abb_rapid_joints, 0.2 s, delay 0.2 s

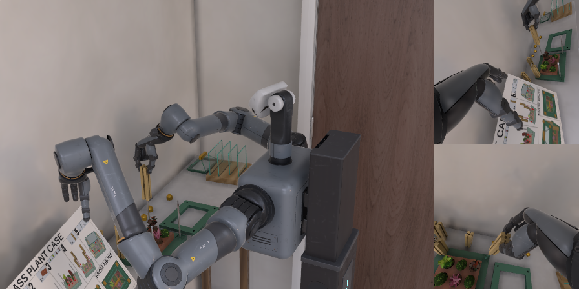R joints 82 48 -55 122 63 -98 100, 528 15 260, 2 20 -98, 98 -19 -2, 8, tips 16 29 123, 25 62 124, 6 45 63, -14 43 56. L joints 15 81 33 110 108 -100 -9, 450 400 333, 1 -1 -100, -76 64 -1, 96, tips 17 13 122, 29 -106 123, 6 -107 125, -18 -107 121. Torso joints 574. Camera -452 1290 1015, 44 -81 -39, -88 -47 -3
T_ROB_R: MoveAbsJ [82.5,48.4,-55.5,122.3,62.9,-98.3,99.9], vmax, fine, tool0;
T_ROB_R: g_MoveTo 8.1;
T_ROB_R: Set_thumb [16.3,28.7,123.2];
T_ROB_R: Set_index [24.9,61.9,124.3];
T_ROB_R: Set_middle [5.6,44.8,63.3];
T_ROB_R: Set_ring [-13.6,43.1,56.1];
T_ROB_L: MoveAbsJ [15.4,81.0,32.5,109.8,107.6,-100.2,-8.8], vmax, fine, tool0;
T_ROB_L: g_MoveTo 96.0;
T_ROB_L: Set_thumb [16.9,12.7,122.0];
T_ROB_L: Set_index [29.1,-106.0,123.5];
T_ROB_L: Set_middle [5.6,-106.9,124.6];
T_ROB_L: Set_ring [-18.0,-107.0,121.0];
Set_torso [573.7];

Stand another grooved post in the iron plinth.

T_ROB_R: MoveAbsJ [76.9,48.3,-60.3,124.8,55.6,-94.7,102.1], vmax, fine, tool0;
T_ROB_R: g_MoveTo 0.0;
T_ROB_R: Set_thumb [19.5,43.6,119.2];
T_ROB_R: Set_index [23.9,48.8,119.8];
T_ROB_R: Set_middle [5.6,44.8,63.2];
T_ROB_R: Set_ring [-13.4,42.6,56.3];
T_ROB_L: MoveAbsJ [15.4,81.0,32.6,109.9,107.6,-100.3,-8.8], vmax, fine, tool0;
